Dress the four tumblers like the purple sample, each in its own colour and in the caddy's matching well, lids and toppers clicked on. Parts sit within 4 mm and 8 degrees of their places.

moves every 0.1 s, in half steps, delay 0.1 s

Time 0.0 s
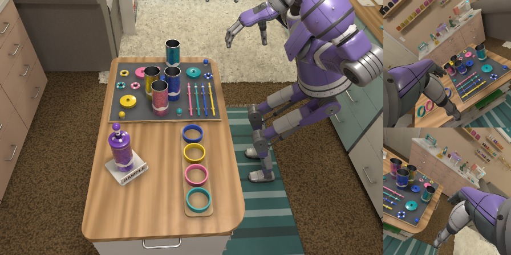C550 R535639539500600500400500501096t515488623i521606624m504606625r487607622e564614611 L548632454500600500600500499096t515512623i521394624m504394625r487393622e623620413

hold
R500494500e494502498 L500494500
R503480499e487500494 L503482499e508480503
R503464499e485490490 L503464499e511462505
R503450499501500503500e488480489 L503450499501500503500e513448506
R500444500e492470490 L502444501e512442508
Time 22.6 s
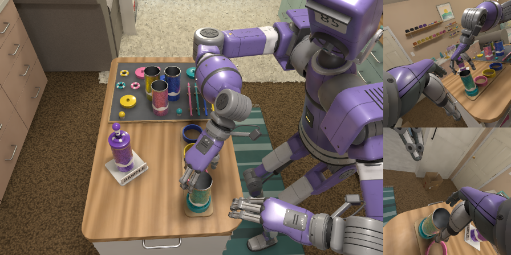C550 R510671354500600500427500431086t515496625i524597625m507597626r490540566e515630446 L542658319471591531589537472096t515512623i521394624m504394625r487393622e625677304

R467478589500510500500e488490581
R463488598500510500500
R461492604500512500500
R462494602500512500500
R462498602501512498500e511502594
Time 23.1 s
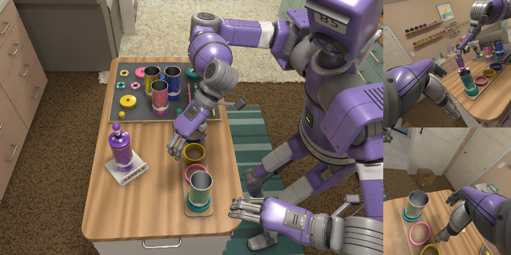C550 R501667379500600499421499439085t515497625i524597625m507597626r490540566e514630470 L542658319471591531588537472096t515512623i521394624m504394625r487393622e625677304

R462500602501512498500e517502593
R462500602502512501500e522502592
R463502601503512499500e527504586
R461498604500512500500e534502586
R462502602500512500500e540502585
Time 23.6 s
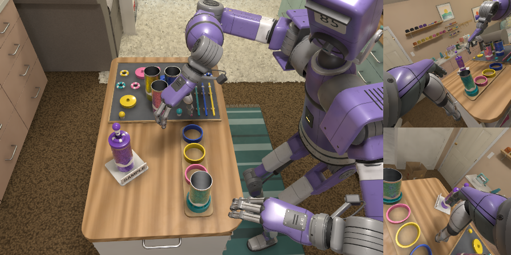C550 R491666406500600500414500448085t515497625i524597625m507597626r490540566e520631494 L542658319471591531588537472096t515512623i521394624m504394625r487393622e625677304

R464504604501512498500
R464502604501512498500
R464504604500512500500
R465502602502512501500
R468502594502510501500
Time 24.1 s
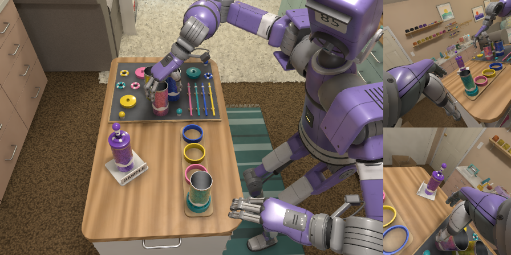C550 R481667434500600500409500458085t515497625i524597625m507597626r490540566e533632513 L542658319471591531589537472096t515512623i521394624m504394625r487393622e625677305

R470504584500510500500
R476502564500508500500
R484502545500506500500
R493502522
hold
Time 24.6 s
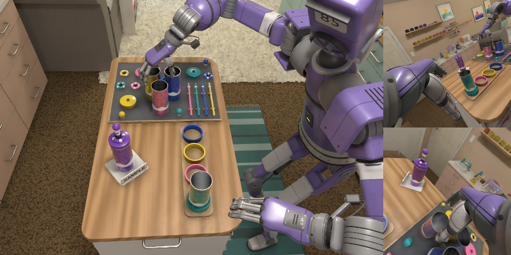C550 R476668449500600499407500463085t515497625i524597625m507597626r490540566e540633520 L542658319471591531589537472096t515512623i521394624m504394625r487393622e625677304

hold
hold
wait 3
R499520502t500504500i499495500m499496500
R499540502e503506502
R499552502i500495500m500496500
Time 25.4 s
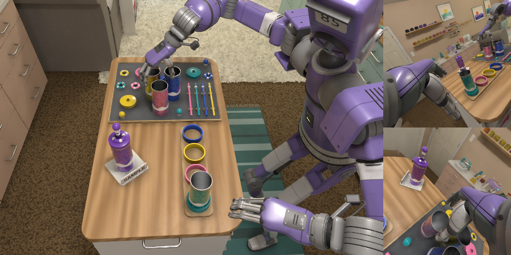C550 R476673449500600500407500463078t515501625i523592625m506594626r490540566e540634520 L542658319471591531589537472096t515512623i521394624m504394625r487393622e625677304

R500552500t500503500i500495500m500496500
R500548500t500503500i500495500m500495500
R500538500t500503500i500495500m500495500
R500522500t500503500i500495500m500495500
R500508500t500503500i500495500m500495500
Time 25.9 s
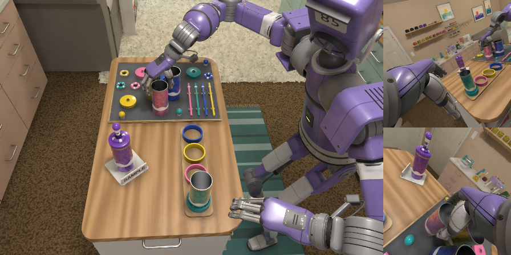C550 R476683449500600500407500463066t515505625i524585625m506587626r490540566e541637521 L542658319471591531589537472096t515512623i521394624m504394625r487393622e625677304

Rt500503500i500495500m500495500
Rt500503500i500495500m500495500
Rt500503500i500495500m500495500
Rt500504500i500500499m500495500
Rt500499500i500501500m500495500
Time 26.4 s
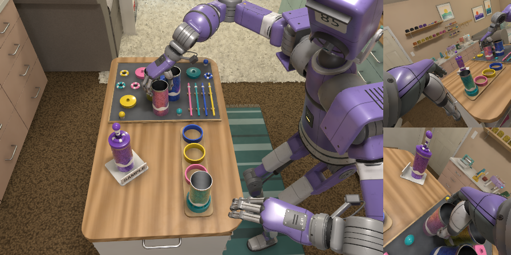C550 R476683449500600500407500463058t515507625i524581625m506580626r490540566e541637521 L542658319471591531589537472096t515512623i521394624m504394625r487393622e625677304

Rt500503500i500498500m500498499
Rt500512499i499493500m500495498r500500498
Rt501521498i499489499m500491498r500500497
Rt501523498i499489499m500490498r500500497
Rt501523497i499487498m500488497r500500497
Rm500488497r500500497
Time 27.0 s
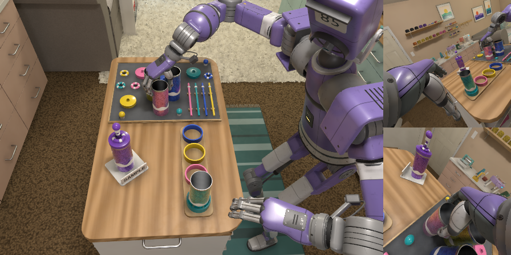C550 R476683449500600500407500463055t515509625i524579625m506579625r490540562e541637521 L542658319471591531589537472096t515512623i521394624m504394625r487393622e625677304

hold
R500496500r500501497
R500482500
R502466494
R512458467500496500500t502523497r500501498
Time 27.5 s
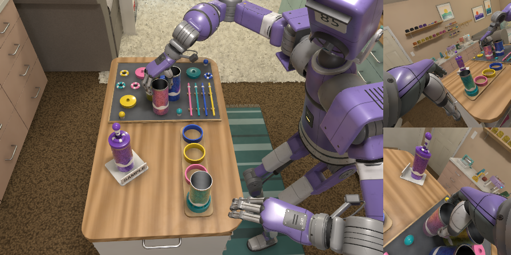C550 R476680449500600500407500463055t515509624i524579625m506578625r490541558e540637521 L542658319471591531589537472096t515512623i521394624m504394625r487393622e625677304

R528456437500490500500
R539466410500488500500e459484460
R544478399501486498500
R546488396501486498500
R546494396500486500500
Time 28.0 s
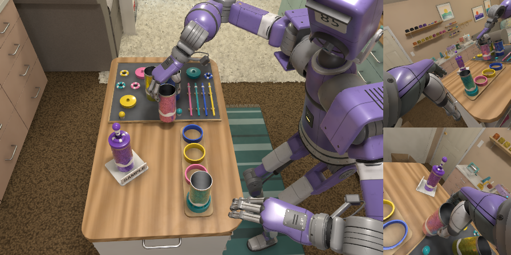C550 R485672426500600500411500454055t515509624i524579625m506578625r490542557e530634510 L542658319471591531589537472096t515512623i521394624m504394625r487393622e625677304

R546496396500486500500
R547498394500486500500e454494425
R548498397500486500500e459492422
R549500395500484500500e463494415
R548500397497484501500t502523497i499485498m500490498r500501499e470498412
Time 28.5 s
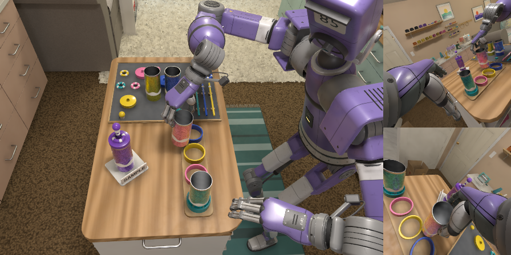C550 R498672399500600501418500442028t516526623i523569624m506569623r490542557e518633488 L542658319471591531589537472096t515512623i521394624m504394625r487393622e625677304

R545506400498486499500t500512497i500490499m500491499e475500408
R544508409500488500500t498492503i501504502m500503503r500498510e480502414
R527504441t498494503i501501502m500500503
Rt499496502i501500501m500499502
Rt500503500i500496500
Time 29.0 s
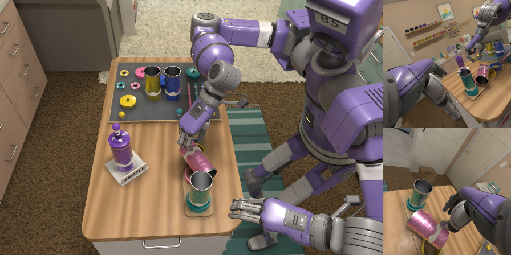C550 R507673381500600500423500436023t515527624i524565625m506565625r490540566e514633471 L542658318471591531589537472096t515512623i521394624m504394625r487393622e625677304

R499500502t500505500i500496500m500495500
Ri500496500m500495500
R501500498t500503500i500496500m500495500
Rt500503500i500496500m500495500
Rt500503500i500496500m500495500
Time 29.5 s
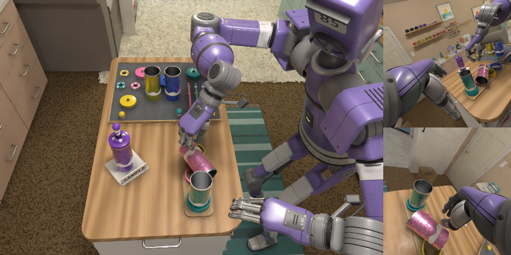C550 R507673381500600500423500436010t515533624i524559625m506557625r490541566e514633471 L542658319471591531589537472096t515512623i521394624m504394625r487393622e625677304

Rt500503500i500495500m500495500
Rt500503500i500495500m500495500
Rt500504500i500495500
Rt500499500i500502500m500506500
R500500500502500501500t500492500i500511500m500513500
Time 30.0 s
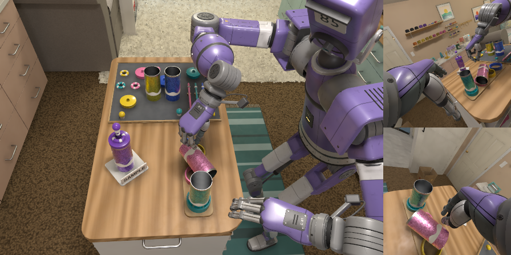C550 R507673381500600500423500436000t515537624i524553625m506553625r490541566e514633472 L542658319471591531589537472096t515512623i521394624m504394625r487393622e625677304

Rt500486500i500518500m500517500
R502502497503502502500t500483500i500519500m500518500
R504504498505502503500t500482500i500518500m500518500
R505506496507502504500t500482500i500517500m500518500
R507508497507504504500t500482500i500517500m500517500
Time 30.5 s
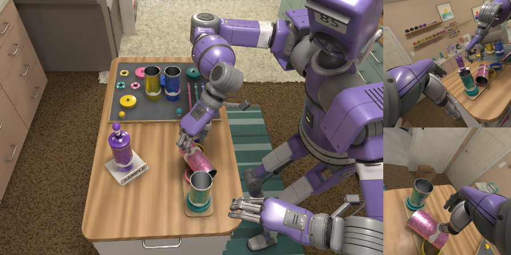C550 R507674380497600504422500437059t515510624i524584626m506584626r490541566e514632469 L542658319471591531589537472096t515512623i521394624m504394625r487393622e625677304

R507510497508504506500t500483500i500517500m500517500
R508510496510504507500t500488500
R509510494510504507500
R509512494512504508500
R509512494512504508500
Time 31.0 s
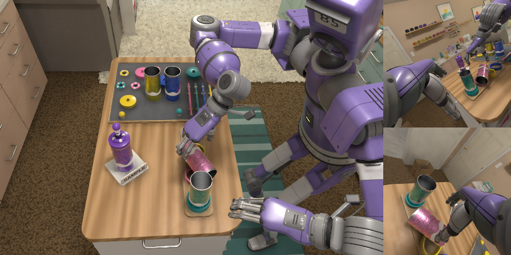C550 R509677380491599514420501440088t515495624i524598626m506598626r490541566e514631462 L542658319471591531589537472096t515512623i521394624m504394625r487393622e625677304

R511512495510504509500
R511512495512504511500
R509512497513506509500
R508510496512506508500
R508510496510504507500
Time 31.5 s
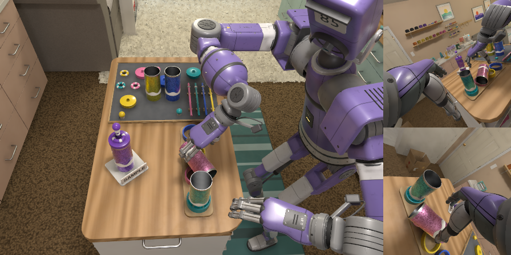C550 R511679379485596524417500444088t515495624i524598626m506598626r490541566e514630453 L542658319471591531589537472096t515512623i521394624m504394625r487393622e625677304

R506510494508504506500
R505508496508502506500
R507508497508502506500
R507506497507502504500
R504504498
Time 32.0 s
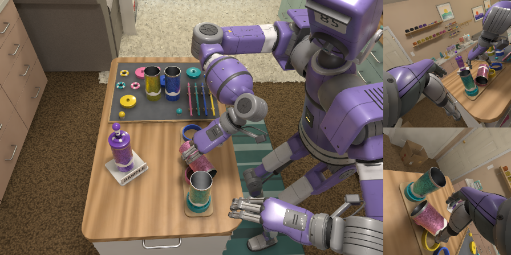C550 R513681378481593531416500446088t515495624i524598626m506598626r490541566e515630447 L542658319471591531589537472096t515512623i521394624m504394625r487393622e625677304

R501502498502502501500
R500502500
hold
hold
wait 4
R500522500
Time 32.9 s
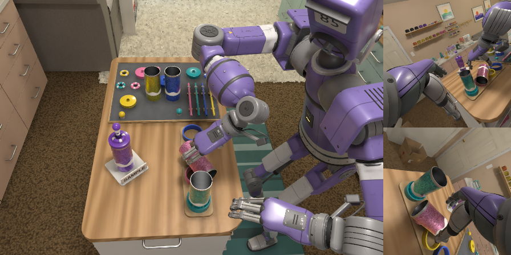C550 R513682378480593532415500447088t515495624i524598626m506598626r490541566e515630446 L542658319471591531589537472096t515512623i521394624m504394625r487393622e625677304

R501542498e499518497
R501552498e501522496
R500550500
R500546500
R500542500
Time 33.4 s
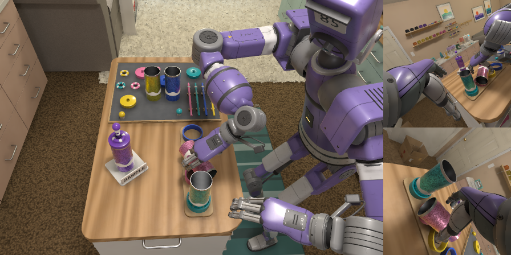C550 R513692378480593532415500447088t515495624i524598626m506598626r490541566e515636446 L542658319471591531589537472096t515512623i521394624m504394625r487393622e625677304

R500526500
hold
hold
hold
Rt500505500i500496500m500496500
hold
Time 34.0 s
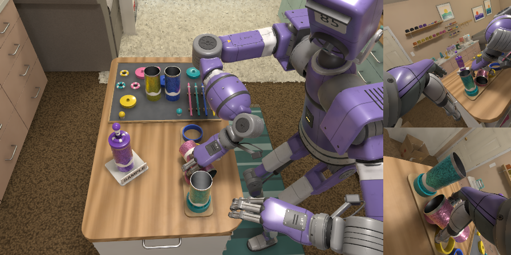C550 R513697378480593532415500447083t515498624i524595626m506596626r490541566e516638445 L542658319471591531589537472096t515512623i521394624m504394625r487393622e625677304

Rt500505500i500496500m500496500
Rt500505500i500496500m500495500
Rt500505500i500496500
Rt500505500i500496500m500495500
Rt500504500i500496500m500495500
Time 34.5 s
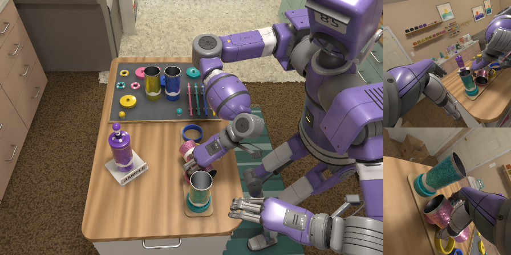C550 R513697378480593532415500447070t515505624i524590626m506590626r490541566e516638445 L542658319471591531589537472096t515512623i521394624m504394625r487393622e625677304

Rt500504500i500496500m500495500
Rt500504500i500496500m500495500
Rt500504500i500496500m500495500
Rt500504500i500496500m500495500
Rt500499500i500496500m500500499
Ri500495500
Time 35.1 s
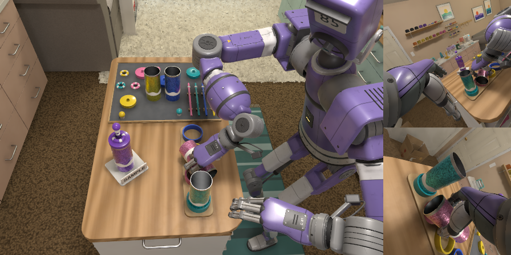C550 R513697378480593532415500447059t515509624i524583626m506583626r490541566e516638445 L542658319471591531589537472096t515512623i521394624m504394625r487393622e625677304

Rt500509500i500497500m500495499r500500499
Rt501527496i499490499m500487498r500500497
Rt503542490i498483497m500481496
Rt504543488i498480497m499479495r500500497
Rt504544487i498477496m499477494r500500497
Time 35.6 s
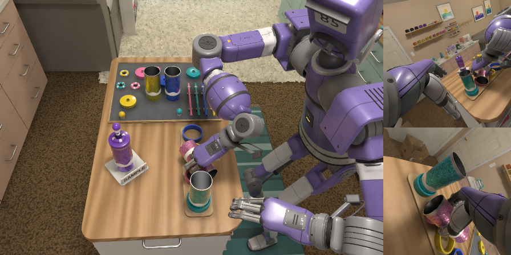C550 R513697378480593532415500447055t515512624i524582626m506582625r490541563e516638445 L542658319471591531589537472096t515512623i521394624m504394625r487393622e625677304

hold
Rr500500497
hold
Rr500501497
R500496500
R500488500
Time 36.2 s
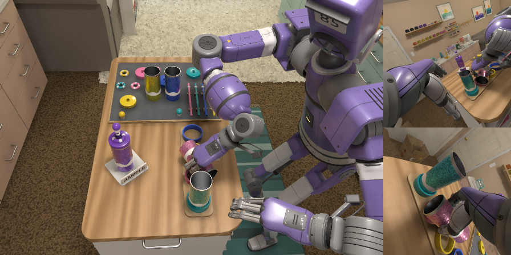C550 R513697378480593532415500447055t515512625i524581626m506582625r490541558e516638445 L542658319471591531589537472096t515512623i521394624m504394625r487393622e625677304

R499476502t503543487r500501498
R497466505
R496464507496500499500
R496470507488502497500e495484525
R496474507480504494500
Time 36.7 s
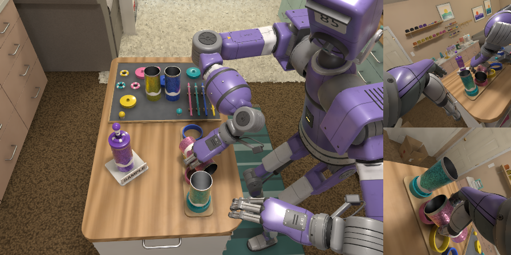C550 R512690379481594529415499447054t516512625i524581626m506582625r490542556e515635449 L542658319471591531589537472096t515512623i521394624m504394625r487393622e625677304

R496476507473506489500
R498476506470506487500
R498476506467508488500
R497478505467508488500
R497480505467506488500
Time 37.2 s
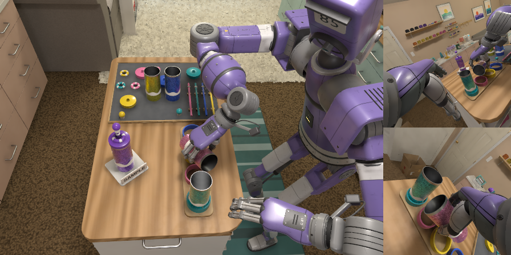C550 R512684380492600505412495453054t516512625i524581626m506582625r490542556e514637463 L542658319471591531589537472096t515512623i521394624m504394625r487393622e625677304

R498482503467506488500e505516554
R498484503467508488500e506518552
R498486503467508488500e508522549
R497488501467508488500e509526547
R497490501467506488500
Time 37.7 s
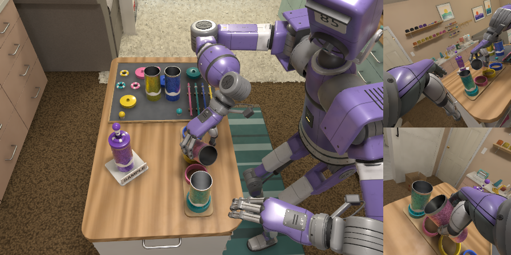C550 R512680379502597475408492460054t516512625i524581626m506582625r490542556e515643476 L542658319471591531589537472096t515512623i521394624m504394625r487393622e625677304

R496492499467506488500
R496496499467508488500
R496498499467508488500
R497498498467508488500
R498500496466506489500t502543487r500501500
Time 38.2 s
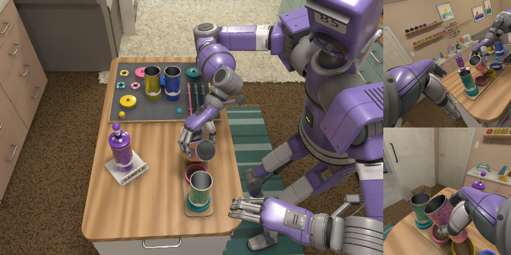C550 R511678378511582445405493470054t516512625i524581626m506582625r490542556e520653486 L542658319471591531589537472096t515512623i521394624m504394625r487393622e625677304

R498502496466506489500e524538533
R497506498466508487500
R497508498466508487500
R497510498466508487500
R498510496467508488500
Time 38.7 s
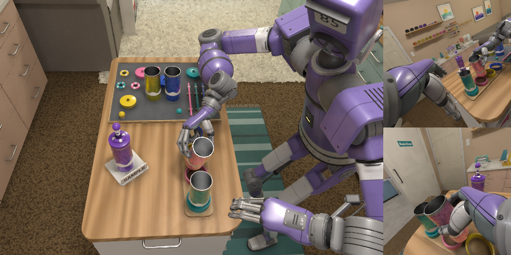C550 R510678376515563423403495477054t514512625i524581626m506582625r490543556e527664493 L542658319471591531589537472096t515512623i521394624m504394625r487393622e625677304

R498514496467508488500
R498516499471506490500e534546513
R500516500477504492500e531536511
R500512500484504494500e523528506
R500506500492502497500
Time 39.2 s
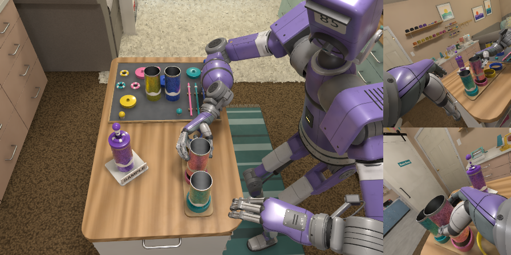C550 R510681375515540409401500483054t514512625i524581626m506582625r490543556e536675496 L542658319471591531588537472096t515512623i521394624m504394625r487393622e625677304

hold
R500498500
hold
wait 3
R501502498504500498500
R501506496508500496500
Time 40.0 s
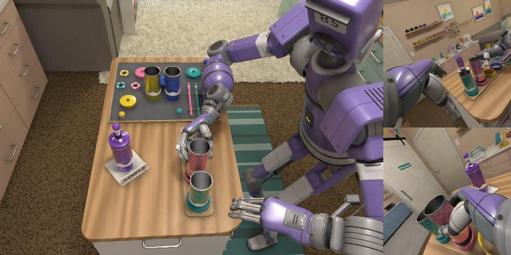C550 R510681375515539409401501484054t514512625i524581626m506582625r490543556e535675496 L542658319471591531589537472096t515512623i521394624m504394625r487393622e625677304

R501508496
R500512500t505543487
R500518500
R500522500
R500524500
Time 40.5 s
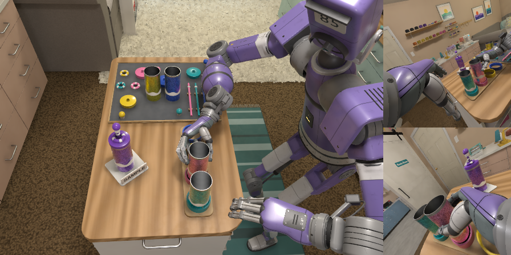C550 R510686374516541410401502484054t515512625i524581626m506582625r490543556e536677495 L542658319471591531589537472096t515512623i521394624m504394625r487393622e625677304

R499524502
R500518500
R500512500
R500506500
hold
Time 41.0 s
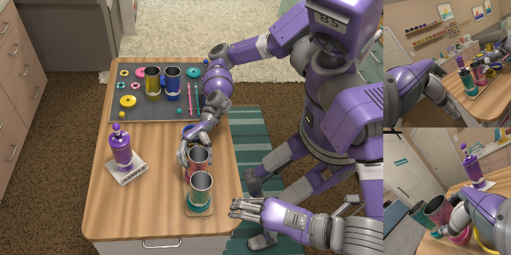C550 R510690374516541410401502484054t515512625i524581626m506582625r490543556e538679495 L542658319471591531589537472096t515512623i521394624m504394625r487393622e625677304

hold
Rt502523497i499488499m500488498
R500502500t499500500i500499500m500499500
Rt500499500i500501500m500501500
Rt500499500i500502500m500502500
Rt500499500i500502500m500502500
Rt500499500i500503500m500502500
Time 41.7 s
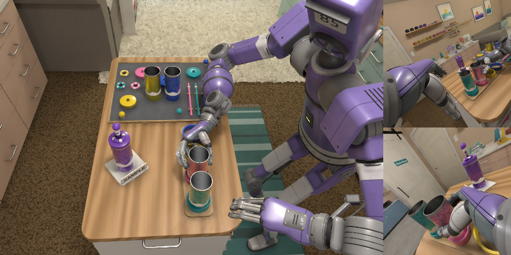C550 R510690374516541410401502484061t515508625i524584626m506584625r490543556e538679495 L542658319471591531589537472096t515512623i521394624m504394625r487393622e625677304

Rt500492499i500508500m500508500r500498504
Rt500489499i500513500m500513500r500497506
Rt500489500i500512500m500513500r500497507
Ri500506500m500506500r500499505
Rt501498501i500500499m500501500r500500504
Rt501501500i500498500m500499500
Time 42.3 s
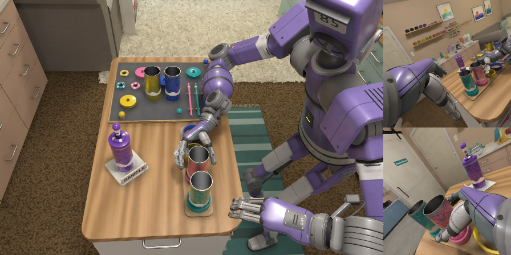C550 R510690374516541410401502484088t514496624i524598626m506598625r490540564e538679495 L542658319471591531589537472096t515512623i521394624m504394625r487393622e625677304

hold
hold
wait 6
R499496504
R499488512
R497478522
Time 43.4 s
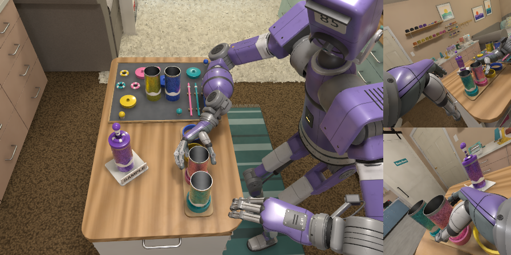C550 R510689375516541410401502484085t515497624i524597626m506598625r490540566e538678496 L542658319471591531589537472096t515512623i521394624m504394625r487393622e625677304

R494468530e494466530
R493456536e493456536
R492444540e493448539
R488450540504498501500e491444538
R479468539513494506500e489436534
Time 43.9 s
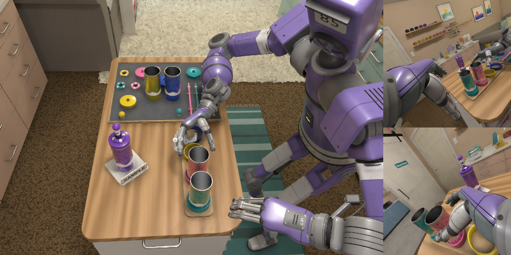C550 R508678384516541410401502484085t515497624i524596626m506597625r490540566e536667505 L542658319471591531589537472096t515512623i521394624m504394625r487393622e625677304

R469482542522490510500
R460484552530488513500
R456482565532486514500
R455480571532486514500
R454482575533486515500
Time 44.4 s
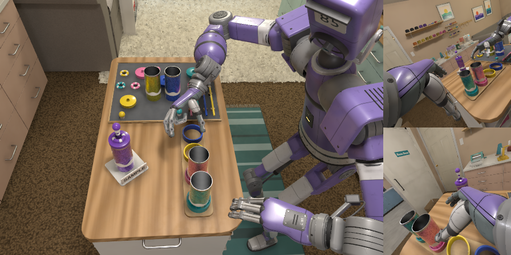C550 R498674400518564426404496473085t515497624i524596626m506597625r490540566e535646515 L542658319471591531589537472096t515512623i521394624m504394625r487393622e625677304

R455482578534486513500
R456482584534486513500
R456482586535486516500
R458484587535486516500
R457484592533486515500
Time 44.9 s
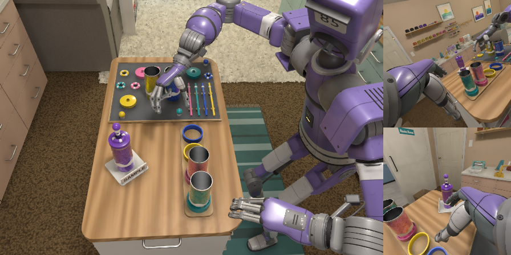C550 R486670423515586451408494460085t515497624i524596626m506597625r490540566e540636521 L542658319471591531589537472096t515512623i521394624m504394625r487393622e625677304

R458486595533486515500e515478513
R459490600534486513500e515480513
R459494600534486513500e515486513
R459498600533486515500e512492508
R461498597532486514500e510494507
